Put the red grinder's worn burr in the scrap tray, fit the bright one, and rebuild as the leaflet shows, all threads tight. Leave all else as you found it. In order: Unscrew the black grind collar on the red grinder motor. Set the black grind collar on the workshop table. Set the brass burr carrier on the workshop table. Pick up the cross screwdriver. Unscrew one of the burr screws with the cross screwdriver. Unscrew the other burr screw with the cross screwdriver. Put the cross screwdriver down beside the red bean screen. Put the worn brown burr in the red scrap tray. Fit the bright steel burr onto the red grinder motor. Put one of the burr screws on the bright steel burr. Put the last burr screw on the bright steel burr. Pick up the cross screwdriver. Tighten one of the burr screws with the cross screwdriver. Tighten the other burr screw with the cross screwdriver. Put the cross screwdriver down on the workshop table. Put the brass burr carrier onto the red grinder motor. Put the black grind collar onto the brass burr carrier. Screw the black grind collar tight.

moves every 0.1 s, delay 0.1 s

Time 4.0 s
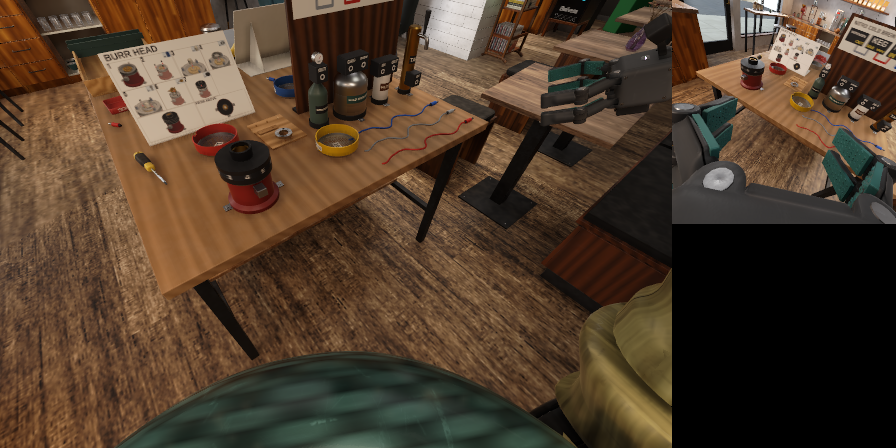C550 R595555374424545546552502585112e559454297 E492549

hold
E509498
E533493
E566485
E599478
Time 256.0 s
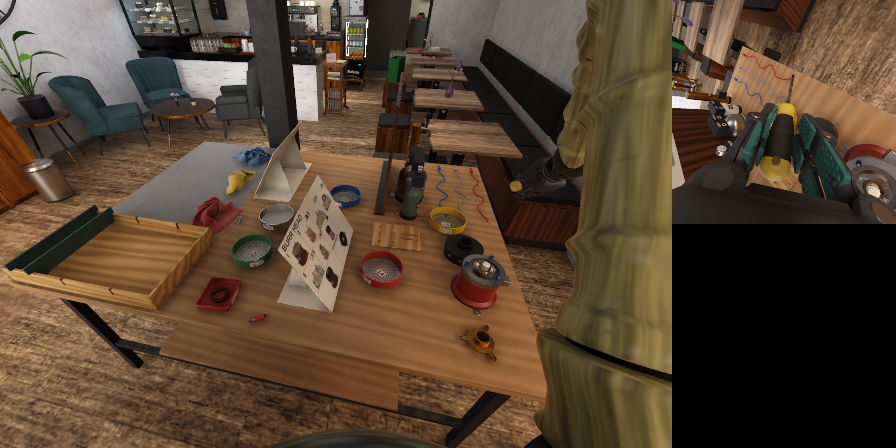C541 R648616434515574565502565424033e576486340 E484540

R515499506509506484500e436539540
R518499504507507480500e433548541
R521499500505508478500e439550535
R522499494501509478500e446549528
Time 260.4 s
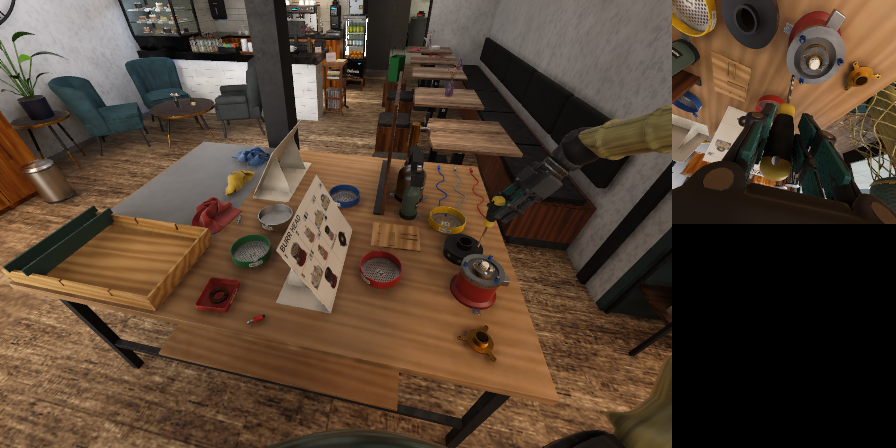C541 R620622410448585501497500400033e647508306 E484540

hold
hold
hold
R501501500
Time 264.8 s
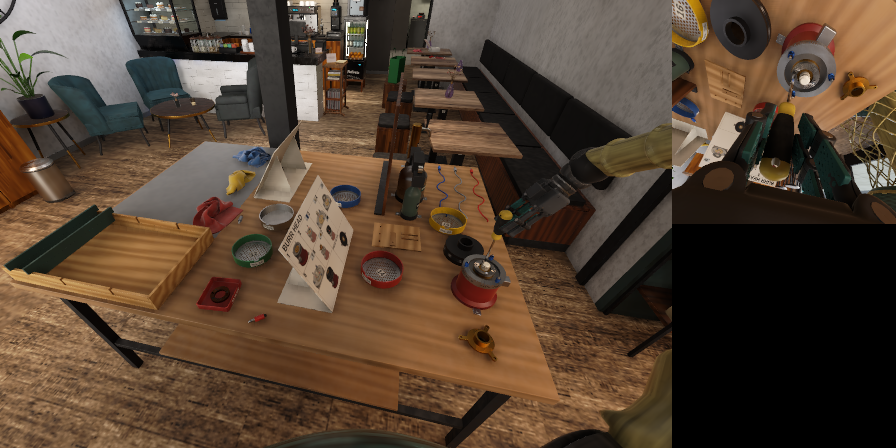C541 R628631407447585503496501400032e648508310 E484540

R498501500499500479500
R495501500500500480500
R496501499501500481500
R499502499500500481500
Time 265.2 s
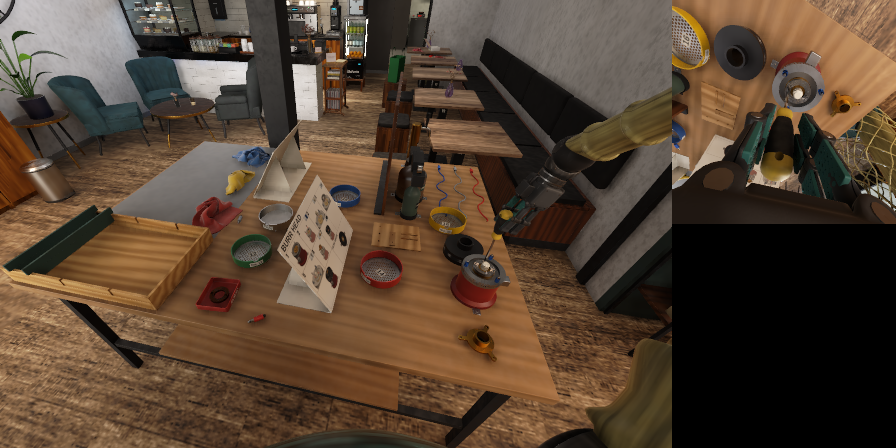C541 R627630406469595501497500400032e630495315 E484540

R501502501500500482500
R500501502499500483500
R499498500499500489500
R497497499
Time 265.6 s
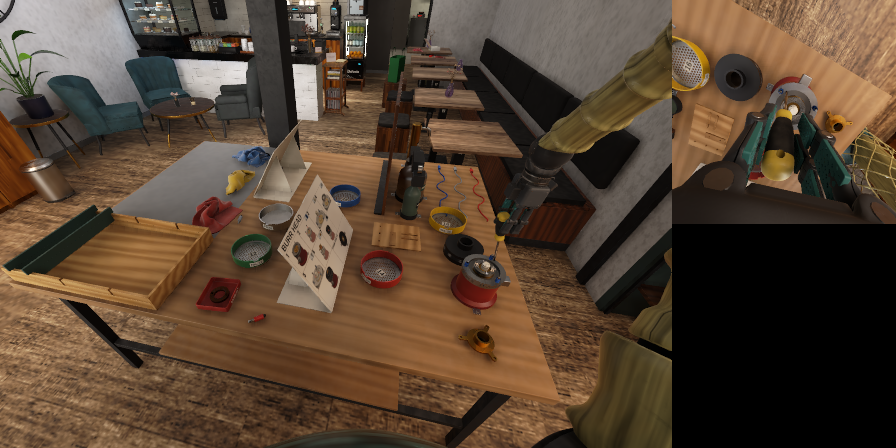C541 R627630406495600501497501400032e608485324 E484540

hold
hold
R501492500500498500500e497495497
R500482500499493500500
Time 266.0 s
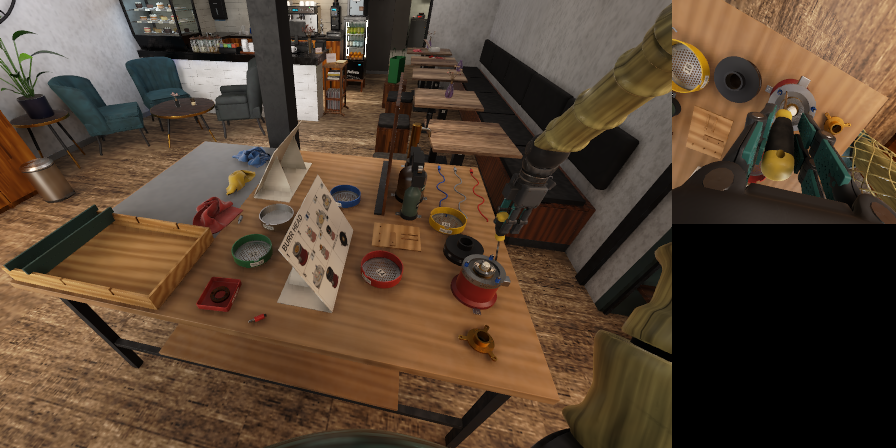C541 R627630406499600501497501400032e605484326 E484540

R501473501496479500500
R504471503494464501500
R507477506493457502500
R510488508492455503500e529517496
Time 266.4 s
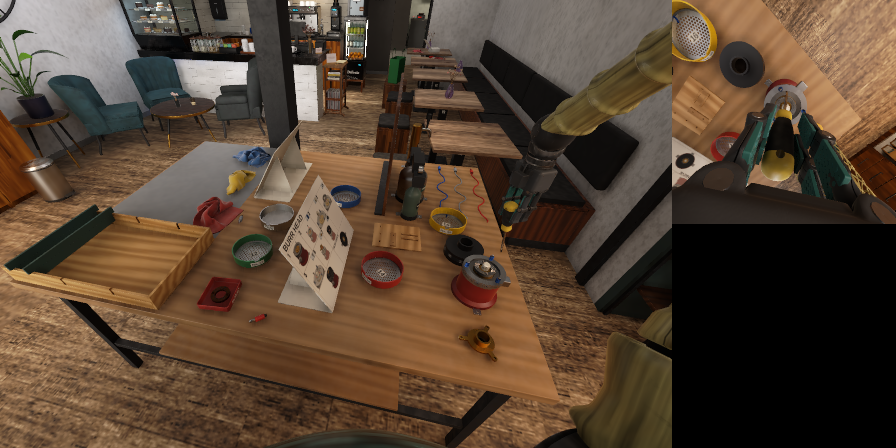C541 R629619408499600494535495407032e611483322 E484540

R510495509492455504500e529522502
R508498508493455506500e529526504
R507502507493456507500e528529506
R507507506493458508500e527532508
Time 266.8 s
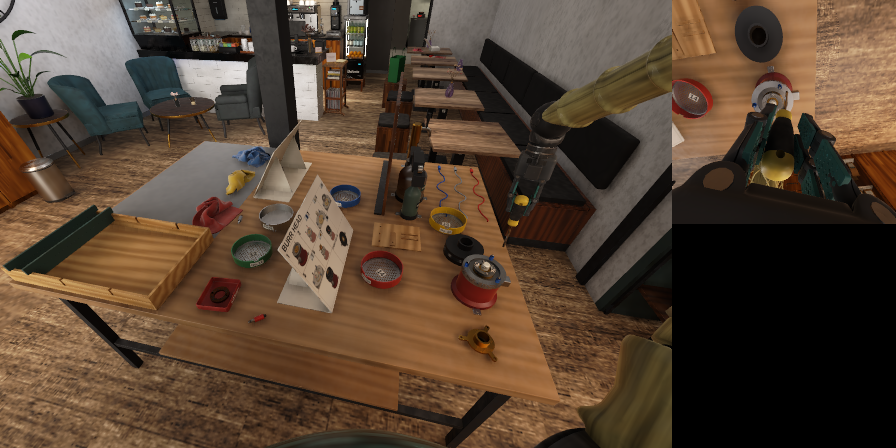C541 R633617411499598482587492451032e622492321 E484540

R505510504494466507500e529532504
R503512502496476506500e537536497
R501508501498486503500e531530495
R500502499
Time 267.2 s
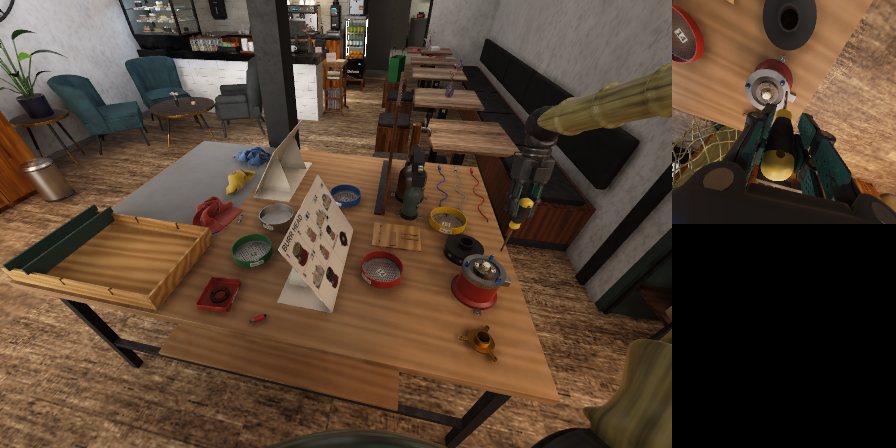C541 R635622413500597474600499494032e636506322 E484540

hold
hold
hold
R495497498500500500500
